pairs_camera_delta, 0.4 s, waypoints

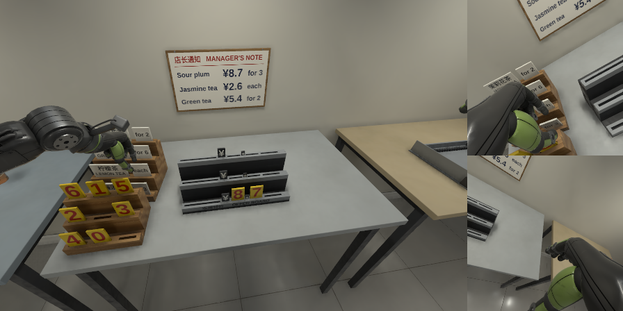R 391 -47 276, 0 80 61, 15 -60 79, 96, tips 15 -12 123, 21 106 124, 4 106 125, -13 107 122, -28 104 102. L -298 22 561, 16 73 67, 16 65 -75, 16, tips 15 -25 125, 15 -69 126, 6 -44 74, -10 -40 66, -21 -39 59. Base. Head 9 37. Camera 604, 0 -79 -61

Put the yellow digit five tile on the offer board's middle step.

R: position x=-1 y=+0 z=+0 | L: position x=-57 y=-6 z=-16 rotation rx=-0.3 ry=-0.5 rz=+0.8 grip=+1 thumb thumb_x=+0 thumb_y=+0 thumb_z=+0 index index_x=+0 index_y=+0 index_z=+0 middle middle_x=+0 middle_y=+0 middle_z=+0 ring ring_x=+0 ring_y=+0 ring_z=-1 little little_x=+1 little_y=+0 little_z=-1 | base forward=+0 left=+0 turn_left=+0.0
